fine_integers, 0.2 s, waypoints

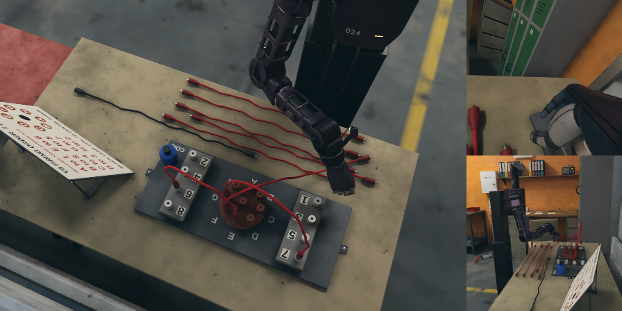R 391 60 77, -4 24 -97, 86 50 8, 13, tips 13 22 105, 12 57 106, 6 36 62, -8 34 55, -18 33 50. Base. Camera 854 -160 1178, -40 -10 -91, -22 98 -1
39133,6004,7687,-14773,-25769,-2769,1252,1253,2167,10450,1250,5720,10563,568,3638,6212,-830,3354,5503,-1794,3291,4981,0,0,0

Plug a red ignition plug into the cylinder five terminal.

35774,6592,6963,-14251,-24097,-3685,1225,1264,2162,10448,1244,5693,10561,564,3645,6230,-831,3358,5517,-1755,3285,4903,-1,12,2
